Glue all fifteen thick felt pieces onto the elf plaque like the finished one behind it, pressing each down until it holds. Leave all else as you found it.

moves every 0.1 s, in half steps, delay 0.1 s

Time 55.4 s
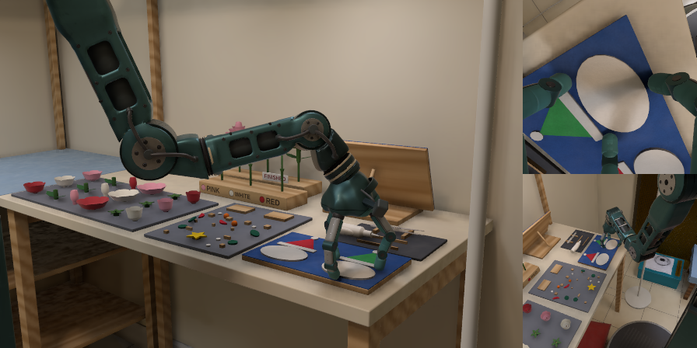C512 R536590479501600500401501514083t500449652i543525652m457525652e453538474

R500482500
R498480499t500503500i498499500m502499500
R496480494t500508500i493496500m507496500
R493484491t500512500i490494500m510494500
R494490493t500512500i490494500m510494500
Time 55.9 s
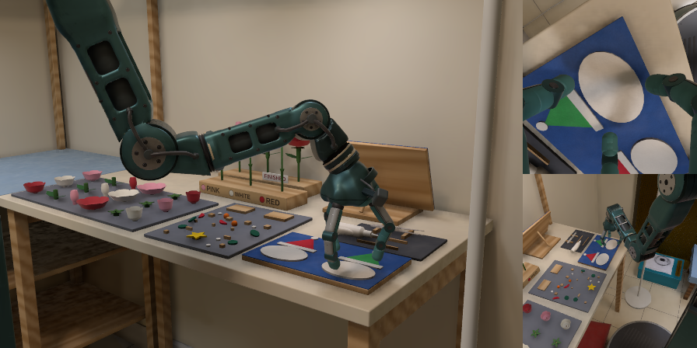C512 R536585479501600500401501514070t500457652i538522653m463522653e453538473

Rt500512500i490494500m511494500
Rt500512500i489494500m511494500
Rt500502499i497499499m502499499
Rt500505499i493496498m507496498
Rt500503500i497498500m503498500
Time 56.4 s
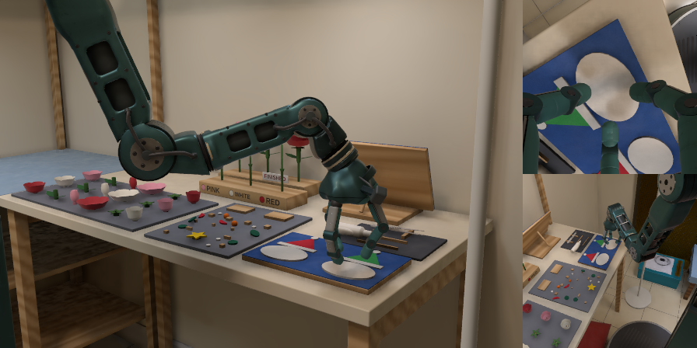C512 R535585478500600500401500514042t500470652i526515651m475515652e453538473

Rt500502500i498499500m502499500
Rt500504499i495497499m505497499
Rt500499500i501500500m499500500
R501504498t500503499i497498499m503498499
R501508498499498502500t500500501i501500501m499501501
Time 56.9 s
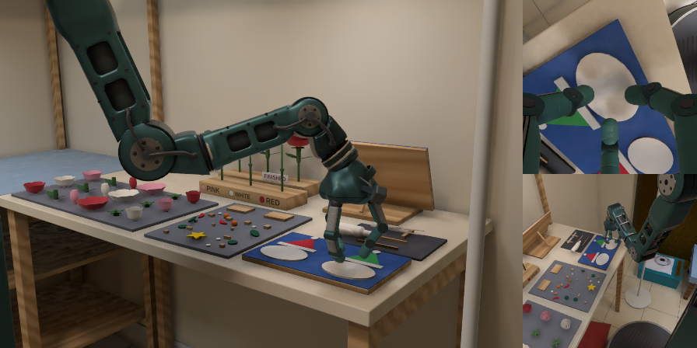C512 R535585478500600500401500514035t500473651i523513651m478513651e453538473

R500516500t500501500i498499500m502499500
R500522500t500503499i494497498m506497498
R500522500t500501500i499500500m501500500
R500514500t500499501i502501501m498501501
R500508500
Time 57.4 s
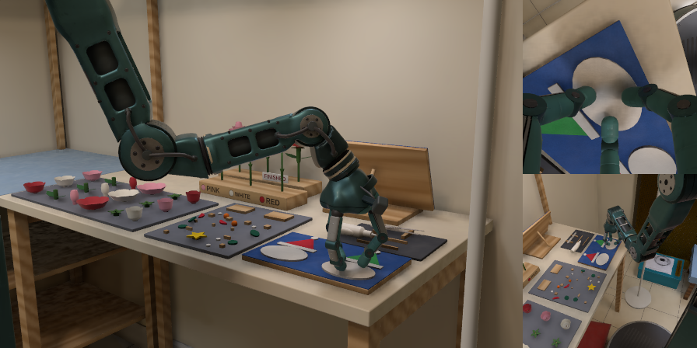C512 R535589478500600500401500513032t500475652i521512651m480512651e453538473

R500506500
hold
R500506500m498501501
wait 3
R500498500t500498501i501501501m497502501
R499488502
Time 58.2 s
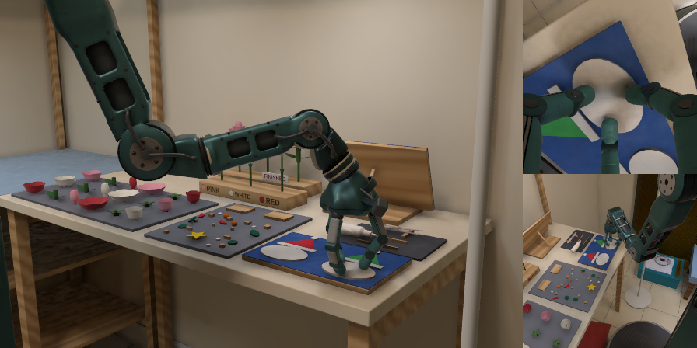C512 R535590478500600500401500513035t500474652i523513652m478513652e453538473

R501466503
R502446512t500501500m501500500
R508440544
R514448582t500498500i502501500m499501500
R520468612t500495500i503502500m497502500
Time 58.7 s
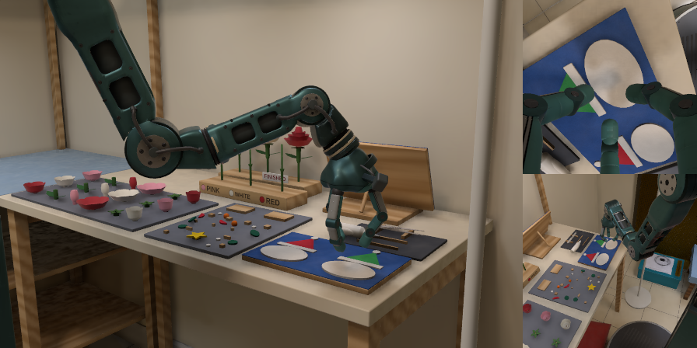C512 R537578486500600500401500513038t500473653i524514653m476514653e457536477

R522488624
R522500628
R521506626
R521514621
R520520612501502498500
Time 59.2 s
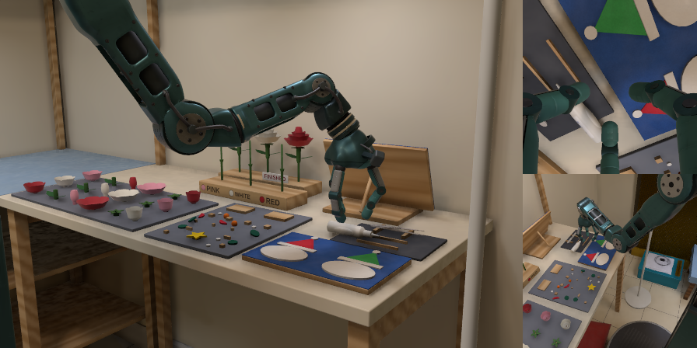C512 R543579521499600499401499514045t500468653i527515653m473515653e467529492

R515522589
R510518560
R505512530
hold
hold
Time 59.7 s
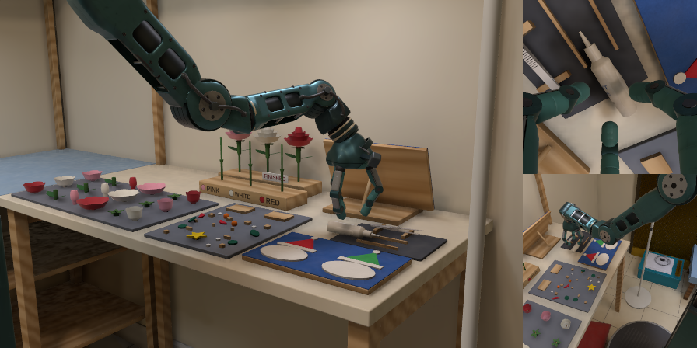C512 R545582533500600499401500514045t500468653i527515653m473515653e472522500

hold
hold
hold
R502520501
R502540501502500501500
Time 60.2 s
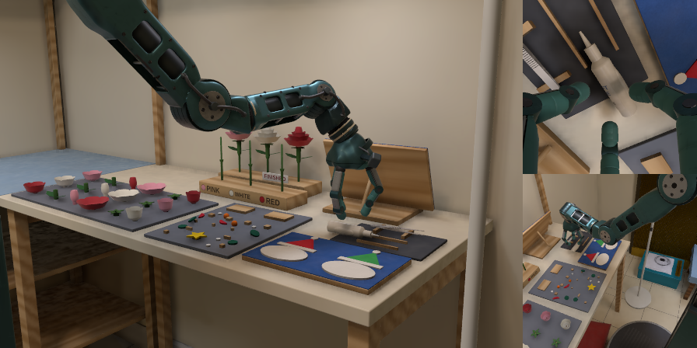C512 R545584533500600500401500514045t500468653i527515653m473515653e472522500

R502544501
R502534501
R502522501
R500514500
R500508500
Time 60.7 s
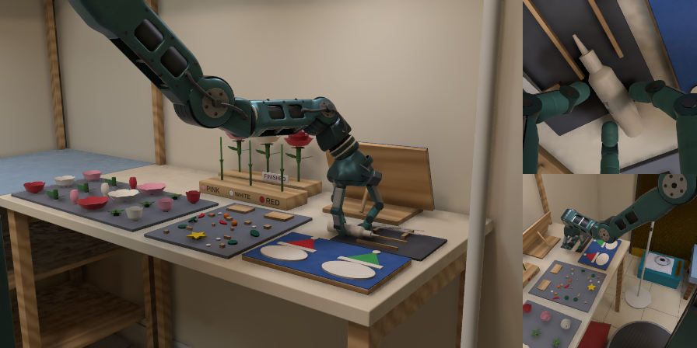C512 R545591533500600500401500514045t500468653i527515653m473515653e473521501

R498506499
hold
R500502500
hold
Rt500506500i495497500m505497500
hold
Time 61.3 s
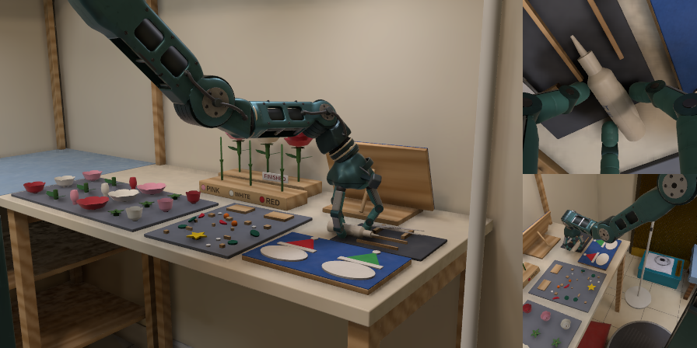C512 R545592533500600500401500514044t500469653i526515653m474515653e473521501

Rt500506500
Rt500502499i497498499m503498499
Ri497498498
hold
hold
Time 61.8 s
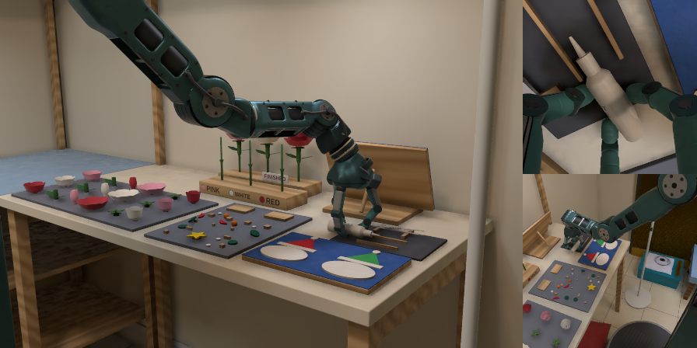C512 R545592533500600500401500514036t500474652i524514653m478513653e473521501

hold
R500486500
R498470499
R493452497
R481444494503500503500
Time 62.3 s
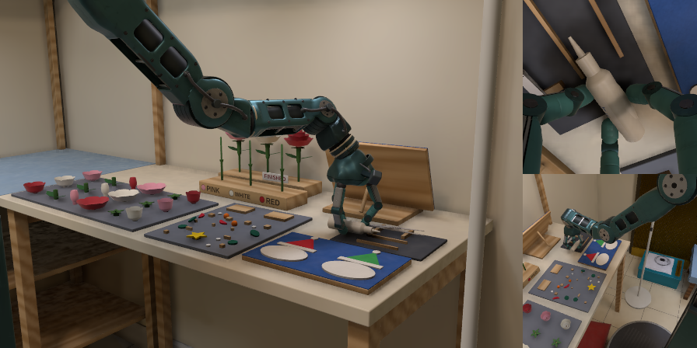C512 R545588533500600500401500514036t500474652i524514653m478513653e472523500

R460444488510506508500
R437452480515510515500
R420466473518512518500
R414478473518510520500
R412488472518512520500
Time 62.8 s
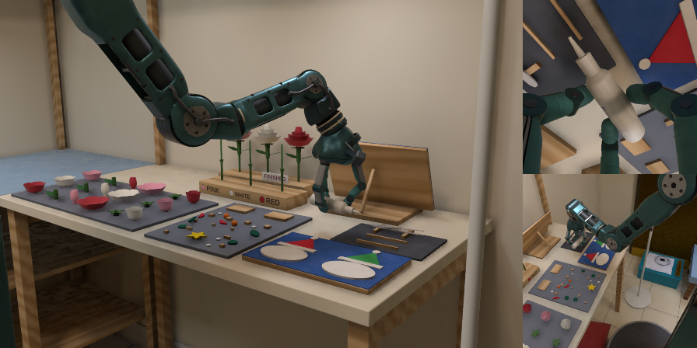C512 R528576528489599513403487521036t500474652i524514653m478513653e462531492

R412492472518512520500
R412500472518512520500
R412508472518512520500
R421514476516510520500
R433516479515508517500
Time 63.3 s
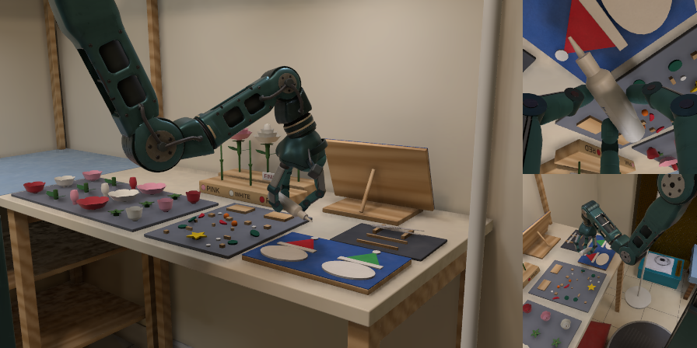C512 R506576521476592530409467527036t500474652i524514653m478513653e448539481

R450514486512506514500
R465512490507506509500
R483508495
R494504498501500503500
R500500500
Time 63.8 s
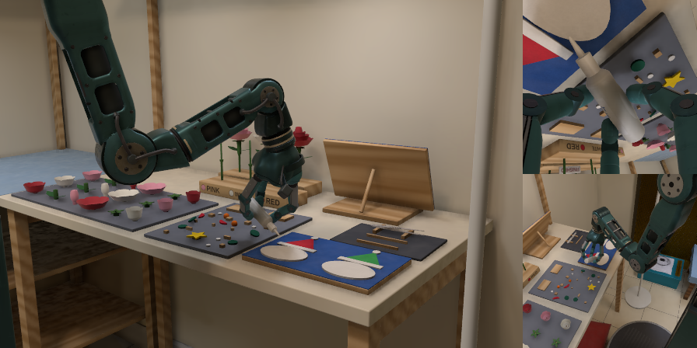C512 R498578519471588536413460528036t500474652i524514653m478513653e442541478

hold
R500502500
R498510499
R494520498
R496520498501500498500
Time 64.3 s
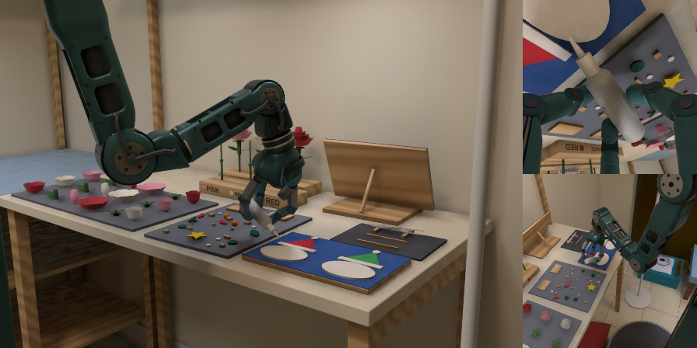C512 R497580519470588537413459528036t500474652i524514653m478513653e441541477

R498516499
R500510500
R500506500
hold
hold
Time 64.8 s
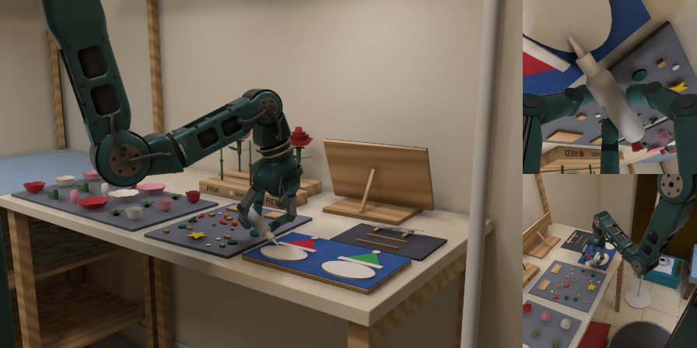C512 R497583519471588537413460528036t500474652i524514653m478513653e440541477

hold
Rt500504499i493496498m505497498
Rt500506498i491495497m507496497
R500500500t500507498i490494497m508495497
hold
hold
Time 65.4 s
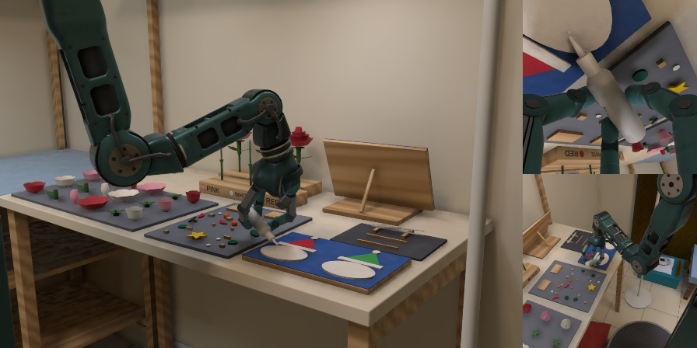C512 R497583519471588537413460528030t500477651i522513653m481511651e440541477

Ri491495496
Rt500503499m505497498
Rt500502499i492496497m504498498
Ri493496497
Rm503498499
hold
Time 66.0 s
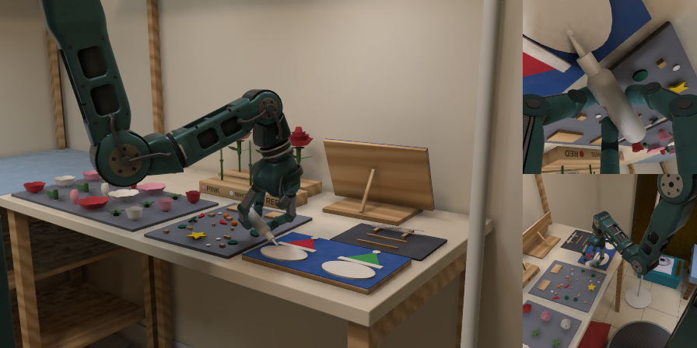C512 R497583519471588537413460528030t500477651i523513653m481511651e440541477

Rt500503499i491495497m505497498
hold
hold
Rt500502499i492496497m503498498
Rt500501500i494497498m502499499
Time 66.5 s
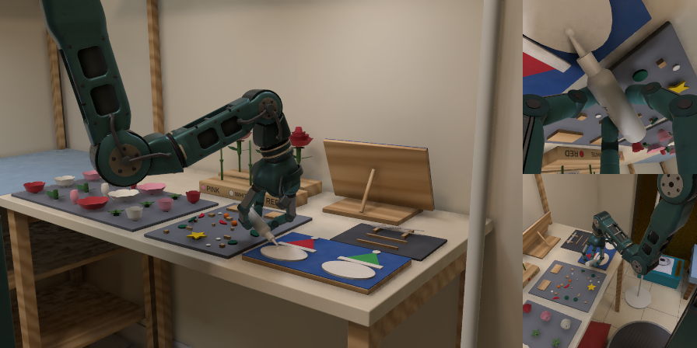C512 R497583519471588537413460528030t500478651i523513653m481511651e440541477

Rt500499500i495497498m501500500
Ri496498498
Ri496498499m500500501
hold
Rt500499501i496498499
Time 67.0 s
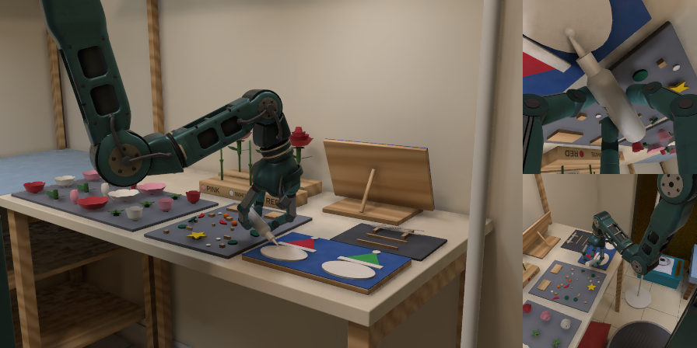C512 R497583519471588537413460528033t500476651i524514653m480512652e440541477

R501498498
R498494488m500500499
R497492477i496498499
R495494465
R495498461
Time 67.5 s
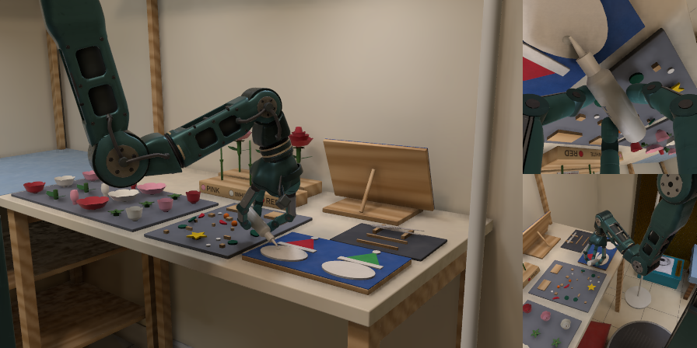C512 R496582514471588537413460528034t500475652i524514653m480512652e439542475

R495504465
R496508474
R499506487
R500502496
hold
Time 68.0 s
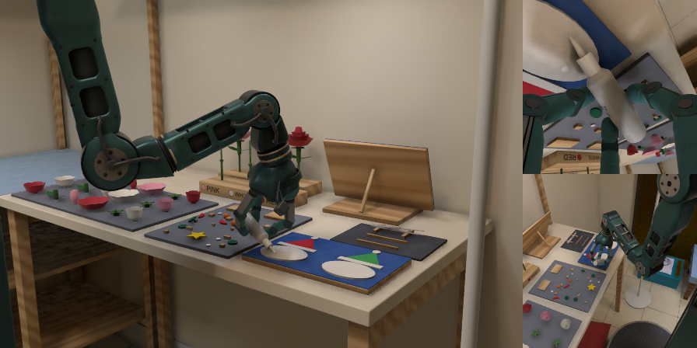C512 R496583509471588537413460528034t500475652i524514653m480512652e436542474

hold
Rt500503499i493496497m503498499
Rt500505498i490494496m506496498
Rt500505498i489494496
hold
hold
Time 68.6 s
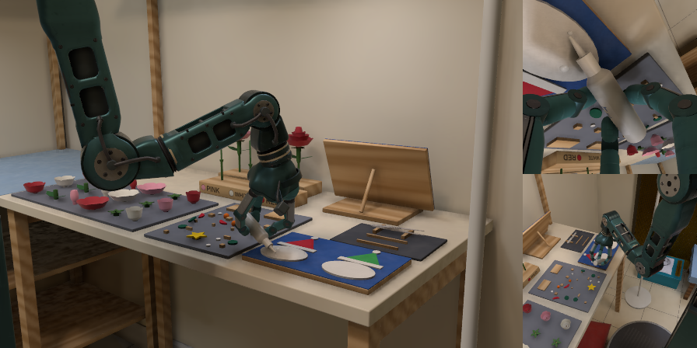C512 R496583509471588537413460528030t500477652i522513653m481511651e436542474

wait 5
Rt500502499i493496497m503498498
Rt500501500i494497498m502499499
Ri495497498m501499500
Rt500499500i496498498m501500500
Ri496498499m500500501
hold
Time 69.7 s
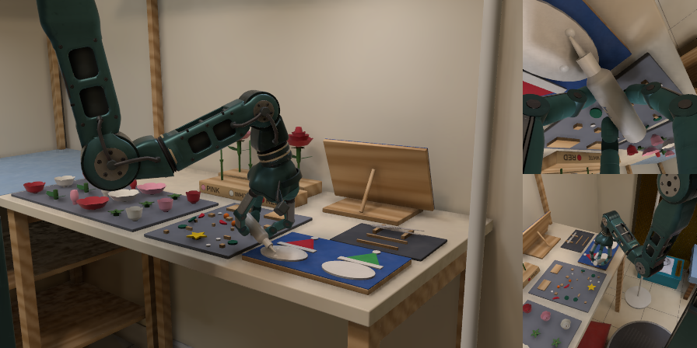C512 R496583509471588537413460528033t500476652i523514653m480512652e436542474

Ri496498499
R502500501m500500499
R512494503
R522490505
R533492509t500499500i497498499m499500500
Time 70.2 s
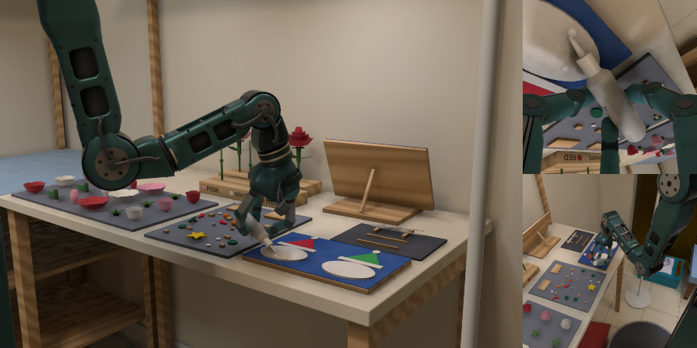C512 R497582510471588537413460528033t500476652i524514653m480512652e439542474

R538498512
R537502511
R527506509498500499500
hold
R504502502
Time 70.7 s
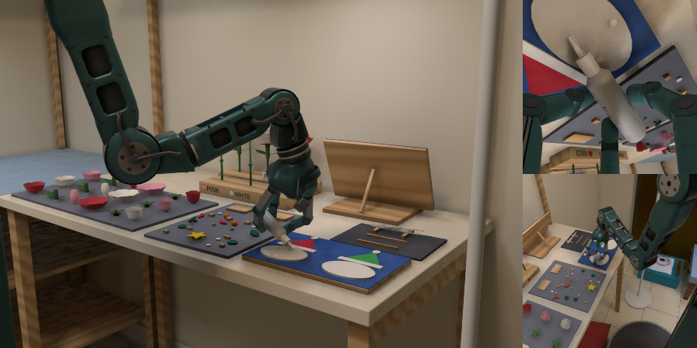C512 R505582512471589536413460528034t500475652i524514653m479512652e446540477

hold
hold
Rt500502500i495497498m501499500
Rt500505499i491495496m506497498
Rt500506498i490494496m507496497
Ri490494496
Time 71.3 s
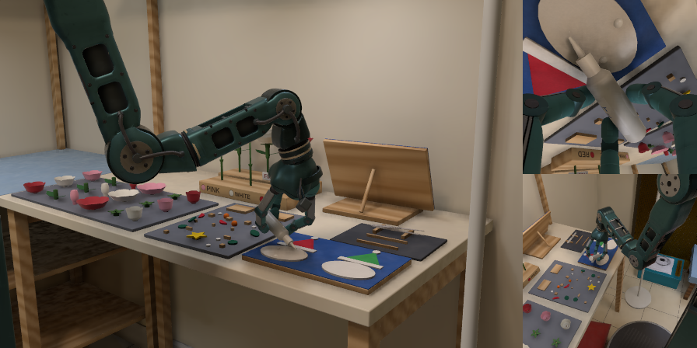C512 R505582512471589536413460528032t500476652i523513653m480511652e446540477

hold
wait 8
Rt500502500i493496498m503498499
Rt500501500i494497498m502499500
Rt500499500i495497498m501500500
Ri495497498m501500500
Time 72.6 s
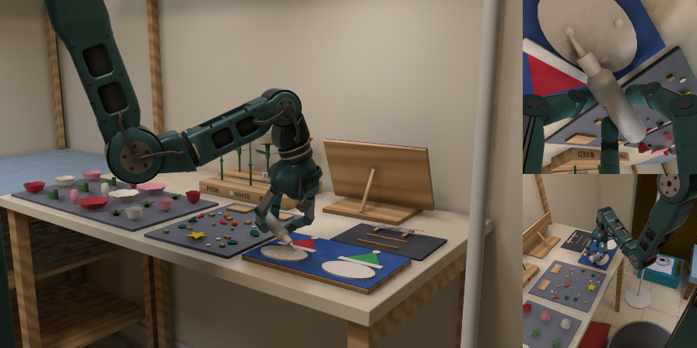C512 R505582512471589536413460528031t500477652i523513653m481511652e446540477

Rt500499500i496498499m500500499
Rm499500500
hold
R501498498i496498499
R512492488
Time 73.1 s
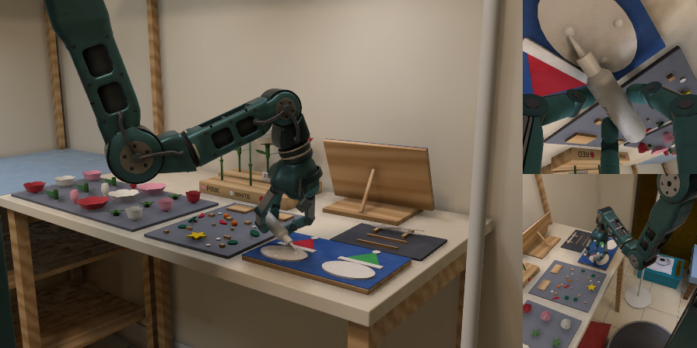C512 R505582512471589536413460528033t500476652i524514653m480512652e446540477

R527486477t500499500
R546484463
R559488453m499500500
R563500448
R559512451
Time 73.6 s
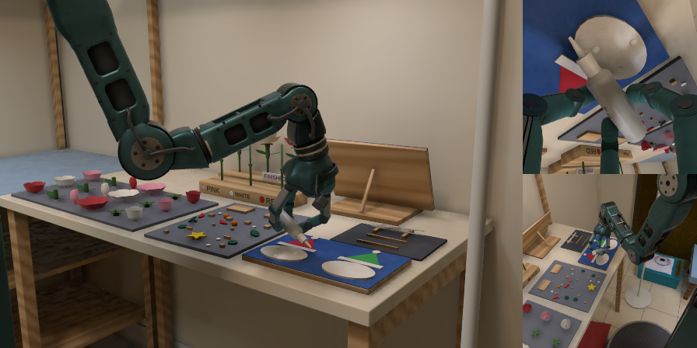C512 R515580504471589536413460528034t500475652i524514653m479512652e455537475

R547516461
R531514472500502500500
R514508486
hold
R500500500
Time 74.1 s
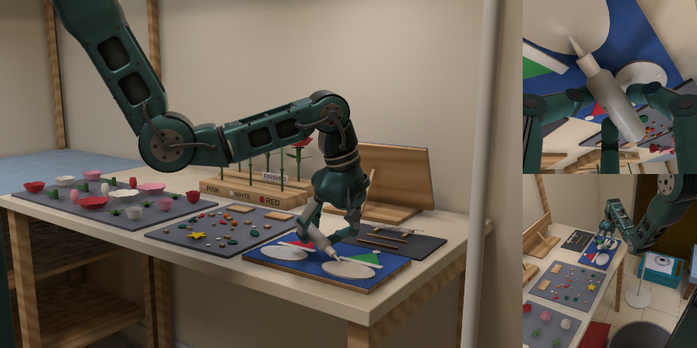C512 R524583496471588537413459529034t500475652i524514653m479512652e461535474

hold
Rt500501500i495497498m502499500
Rt500505499i491495496m506497498
Ri490494496m507496498
Rt500505498i490494496
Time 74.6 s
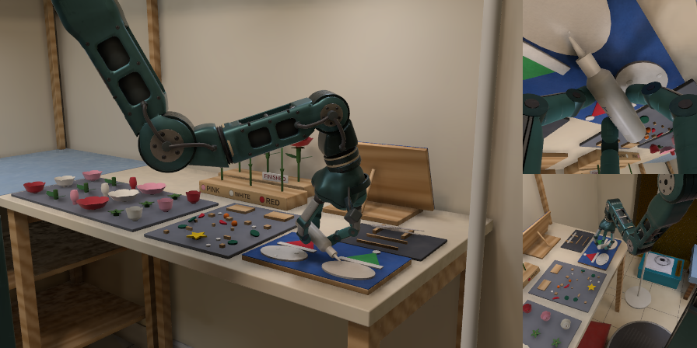C512 R524583496471588537413460529031t500477652i523513652m481511651e461535474

hold
hold
Rt500503499m505497497
hold
hold
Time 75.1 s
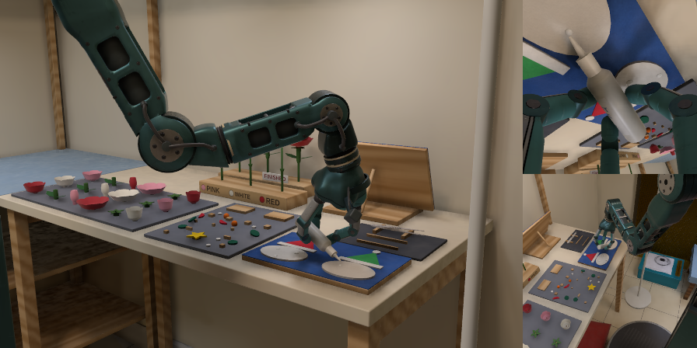C512 R524583496471588537413460529030t500478651i523513652m481511651e461535474

Rm505497498
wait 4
Rt500501499i493496497m503498499
Rt500501500i494497498m501499500
Rt500499500i495497498
Ri496498499m500500499
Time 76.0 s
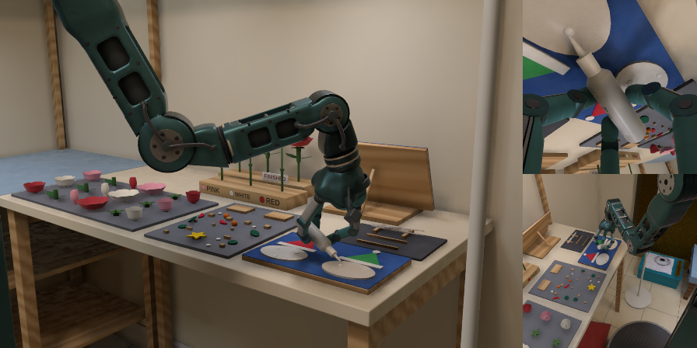C512 R524583496471588537413460529031t500477651i523513653m481511652e461535474

Rm499500500
Rt500499501i496498499
hold
R501500498i496498499
R500496489
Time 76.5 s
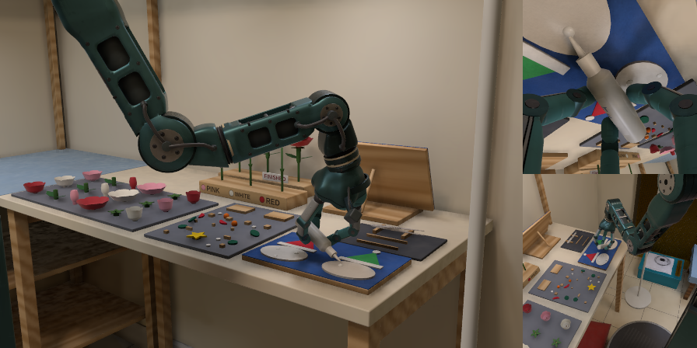C512 R524583496471588537413460529033t500476652i524514653m480512652e461535474

R498490478m499500500
R497492466
R495500461500498500500
R495506465i497498499
R497508475
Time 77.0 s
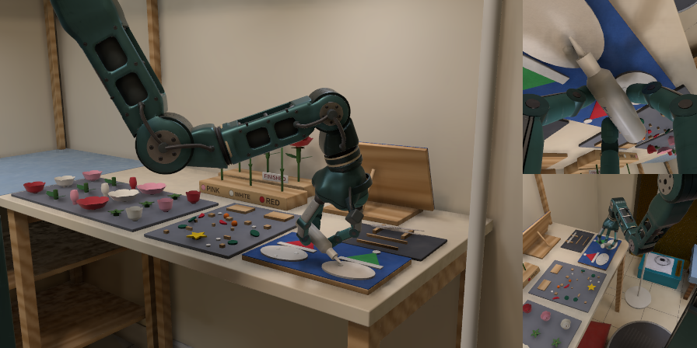C512 R523582488471588537413460528034t500476652i524514653m479512652e460535471

R498506488
hold
hold
R500500500
Rt500501499i495497498m502499500
Rt500504498i491495496m506497498
